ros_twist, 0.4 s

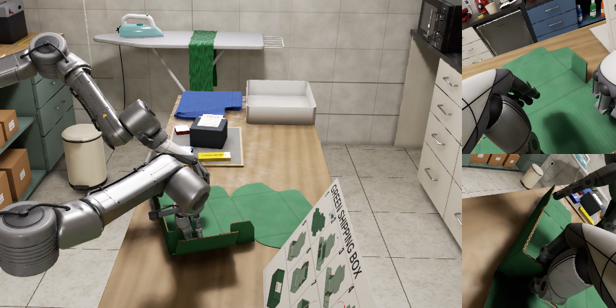R 771 -114 38, 15 0 -99, -2 100 0, 0, tips 17 42 134, 27 54 134, 8 56 136, -11 48 130. L 777 22 97, -4 -24 -97, -100 0 4, 104, tips 9 10 133, 25 -112 135, 6 -111 136, -11 -113 131. Base. Camera 626 -1158 792, 21 87 -44, 97 -23 1

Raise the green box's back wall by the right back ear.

right_twist: {linear: {x: 0.000, y: -0.001, z: 0.000}, angular: {x: 0.00, y: 0.00, z: 0.00}}
right_gripper: {position: 0.000}
right_thumb: {thumb_x: 0.000, thumb_y: 0.003, thumb_z: -0.001}
right_index: {index_x: -0.001, index_y: -0.002, index_z: -0.002}
right_middle: {middle_x: 0.000, middle_y: 0.000, middle_z: 0.000}
right_ring: {ring_x: 0.000, ring_y: 0.000, ring_z: 0.000}
left_twist: {linear: {x: -0.065, y: -0.056, z: -0.136}, angular: {x: -0.08, y: 0.28, z: -0.06}}
left_gripper: {position: 0.104}
left_thumb: {thumb_x: 0.000, thumb_y: 0.000, thumb_z: 0.000}
left_index: {index_x: 0.000, index_y: 0.000, index_z: 0.000}
left_middle: {middle_x: 0.000, middle_y: -0.002, middle_z: -0.001}
left_ring: {ring_x: 0.000, ring_y: 0.000, ring_z: 0.000}
cmd_vel: {linear: {x: 0.000, y: 0.000}, angular: {z: 0.000}}
